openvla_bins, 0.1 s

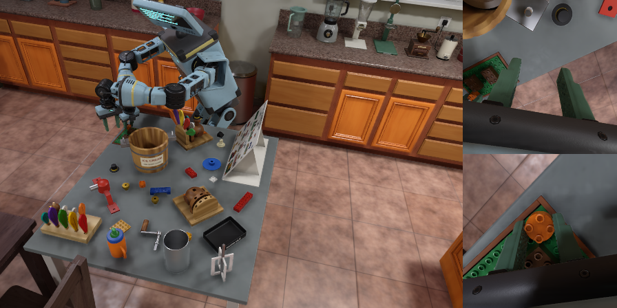R -606 -168 2005, -25 62 74, 69 -42 59, 31. L -577 -132 1652, -6 77 64, -81 34 -49, 44. Base. Camera 1202, 7 -77 -63

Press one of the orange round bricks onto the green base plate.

128 128 128 128 128 128 1 128 128 128 128 128 128 101 128 128 128
